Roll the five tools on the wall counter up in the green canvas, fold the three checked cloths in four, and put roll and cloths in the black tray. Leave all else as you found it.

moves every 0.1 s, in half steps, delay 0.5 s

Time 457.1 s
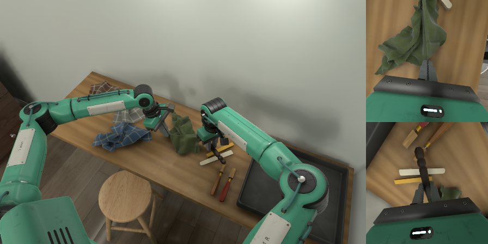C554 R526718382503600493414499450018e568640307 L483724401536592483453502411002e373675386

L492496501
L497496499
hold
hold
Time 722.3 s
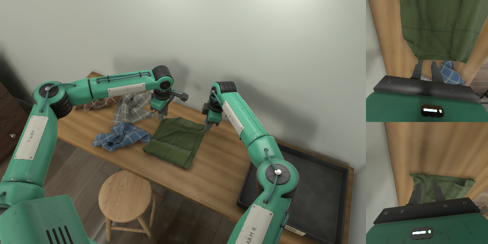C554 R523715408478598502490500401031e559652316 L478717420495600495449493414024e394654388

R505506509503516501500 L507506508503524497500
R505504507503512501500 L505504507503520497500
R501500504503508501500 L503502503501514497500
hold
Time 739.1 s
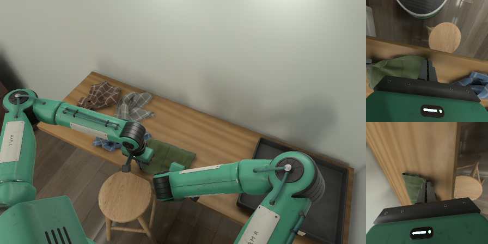C554 R496727357518582554466557425003e561629309 L458728368500600500408500540002e368660385

Le504492501
hold
L501498497
hold
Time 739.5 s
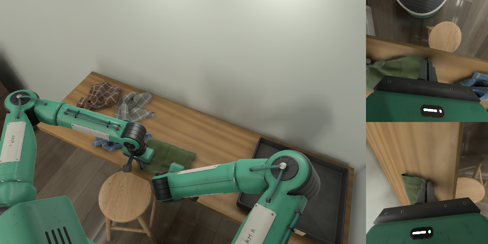C554 R496729358521581555468559426003e559631311 L459731369500600500408500540002e368661385

hold
R499498496500500500510 L501498497502500499510
R497496492500500500509 L501498497502500499514
R497496491
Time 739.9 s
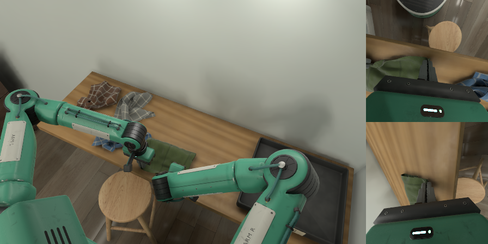C554 R496729358521581555468559426003e559631311 L459731369500600500408500540002e369660385

R497496492502500499506 L499500498500500500508
R497496492
R497496492
hold
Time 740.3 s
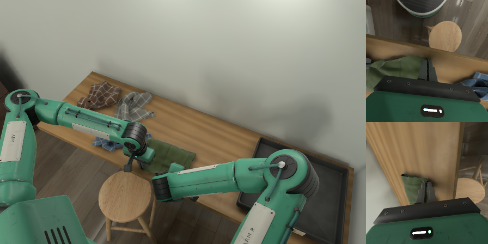C554 R496729358521581555468559426013e559631311 L459731369500600500408500540014e369660385

hold
hold
hold
R499492490498500501500 L499488498500498500500
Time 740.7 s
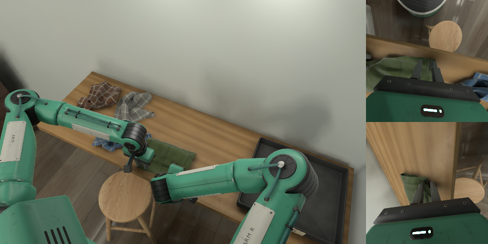C554 R496728356521581555468559426018e559630311 L459731369500600500408500540024e369660385

R493484481497500503500 L499476496499492498500
R490474472498500505500 L497462497499488496500
R491468467498500507503e510478480 L495458498496484495503
R495468472496500508500 L494458500495480493500
R497474480494498508500 L493466498494478494500
R502476489493498511500 L492470501492474496500
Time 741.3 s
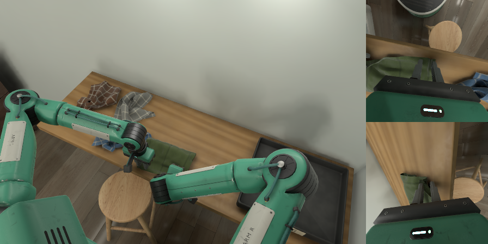C554 R495728356521581555468559426018e559630311 L459730369500600500408500540024e369660385

R507480491494500513500 L492476503490470497500
R510480492495500515500 L491478503490470495500
R510480492495498515503 L489478504490470495500e475494490
R512480492494498513500 L487478505488470496500e471494489
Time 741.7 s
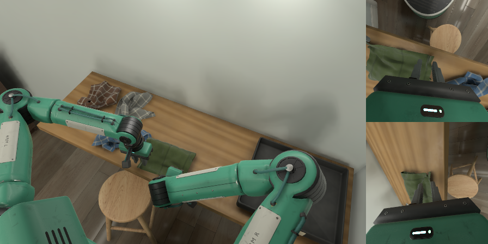C554 R494722350517583553465556424021e561626308 L458723369504600498404504529027e364658384

R514480493494498513500 L486478507488468496500e468496488
R515482495494498513500 L484482508490468495500
R517482494494500513500 L484482510490470495500
R521482495494500513500 L482482510490470495500
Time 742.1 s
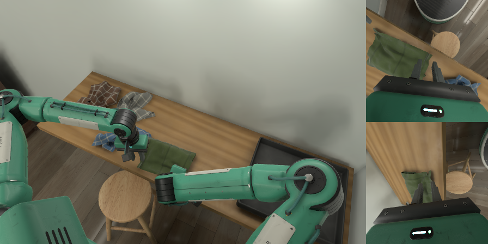C554 R495718348509586549461549422021e567624301 L456717370508599493401509508027e359657382

R524482496495498515503 L481482513490470495500
R525484498495498515500 L481484513489470498500
R527486499494498513500 L480486515489468498500
R530486502494498513500 L478486516490468495500
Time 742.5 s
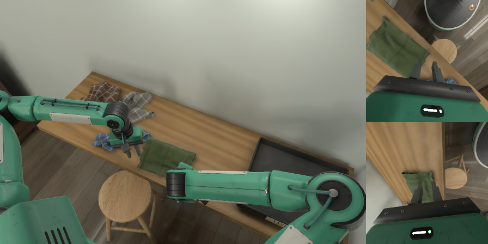C554 R497714347500589546458541419024e575623293 L453713372514598488402512485027e352656379

R533488503494500513500 L475488519490470495503
R535488505494500513500 L475488519490470495500
R539490508494498513503e525516462 L476490521490470495500
R542492511494498513500 L474490522490470495500e469498477
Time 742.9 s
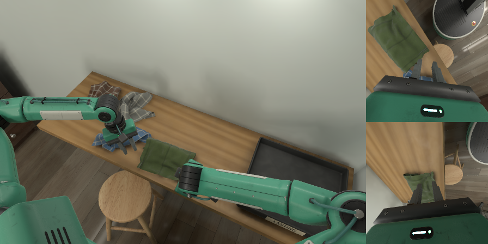C554 R502710347490591541455532417027e584625282 L448710375521596483409512460027e343657375

R543494513494498513500 L472492523490470495500
R541494513494500513500 L474494522490472497500
R539496514495500510500 L478496521492476496500
R532498512496500508500 L483496517495482498500
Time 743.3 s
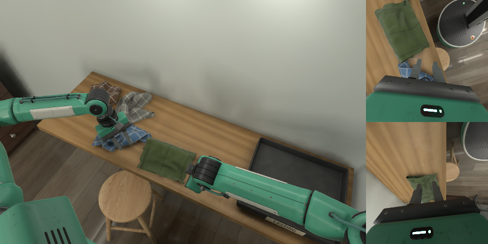C554 R509708348481591537453524415027e590628273 L443708380529594481422512439030e335658370

R522498507498500505500 L486496509496488499500
R511498502 L492498503497494499500
hold
hold
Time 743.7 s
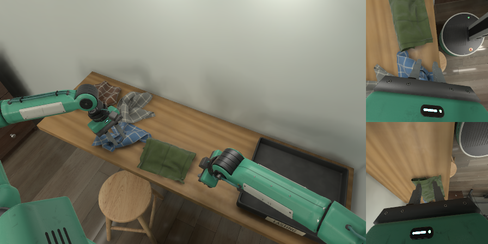C554 R518707352472590532452516414030e595633267 L438706385535592481436509423030e329658365

hold
R499500498497506503500
R499500498493512505500 L502498499500498500500
R500498500490520508500
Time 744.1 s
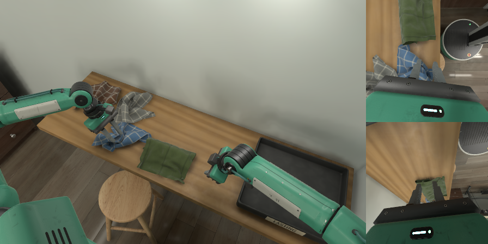C554 R522707354469590531451513414030e596635266 L435706387538591482443507418030e327659363

R500498500488526508500 L502500499497498499500
R500498500487530511500e493490509
R497498499487530511500 L504500499
R497498499487530511500 L504500499499500498500
